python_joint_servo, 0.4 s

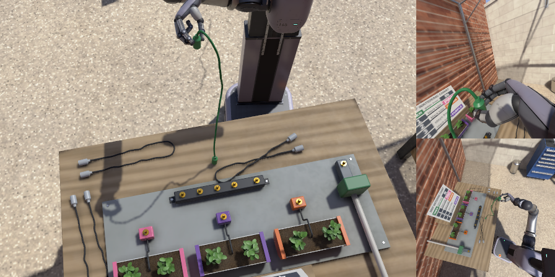R joints 153 78 82 105 72 85 -73, 459 -346 1432, 81 36 -46, 41 -91 1, 16, tips 12 24 104, 19 52 106, 5 52 105, -8 36 47. Torso joints 832. Base. Camera 1167 -324 2263, -44 1 -90, 2 100 0
arm.servo_j([2.665, 1.359, 1.435, 1.828, 1.262, 1.486, -1.268])
arm.gripper.move(0.016)
arm.move_thumb(0.012, 0.024, 0.104)
arm.move_index(0.019, 0.052, 0.106)
arm.move_middle(0.005, 0.052, 0.105)
arm.move_ring(-0.008, 0.036, 0.047)
torso.move(0.832)
base.move(0.000, 0.000, 0.000)

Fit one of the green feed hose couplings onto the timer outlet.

arm.servo_j([2.567, 1.491, 1.340, 2.224, 1.173, 1.383, -1.022])
arm.gripper.move(0.001)
arm.move_thumb(0.014, 0.044, 0.097)
arm.move_index(0.018, 0.041, 0.102)
arm.move_middle(0.005, 0.045, 0.102)
